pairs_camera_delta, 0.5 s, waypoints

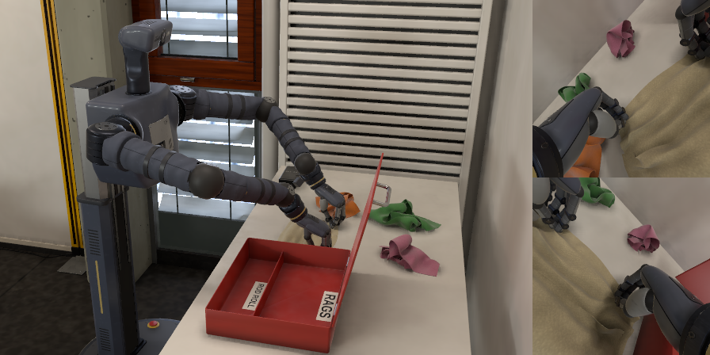R 155 226 1922, 1 92 38, 100 1 -4, 0, tips 15 44 122, 20 55 125, 4 54 124, -12 51 122, -28 53 109. L 218 156 2094, 1 93 37, -90 -16 41, 0, tips 14 -48 121, 21 -53 125, 4 -53 124, -13 -49 121, -27 -51 109. Base. Camera 1747, 0 -93 -38

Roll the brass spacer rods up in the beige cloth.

R: position x=+1 y=-14 z=-6 rotation rx=+0.1 ry=+0.1 rz=-0.2 thumb thumb_x=+2 thumb_y=+15 thumb_z=-6 index index_x=+0 index_y=-10 index_z=-4 middle middle_x=+0 middle_y=-3 middle_z=-1 ring ring_x=+0 ring_y=+0 ring_z=+0 little little_x=+0 little_y=+0 little_z=+0 | L: position x=-2 y=-15 z=-5 rotation rx=+0.0 ry=+0.0 rz=-0.2 thumb thumb_x=+4 thumb_y=-10 thumb_z=-4 index index_x=-1 index_y=+9 index_z=-3 middle middle_x=+0 middle_y=+4 middle_z=-2 ring ring_x=+0 ring_y=+0 ring_z=+0 little little_x=+0 little_y=+0 little_z=+0 | base forward=+0 left=+0 turn_left=+0.0
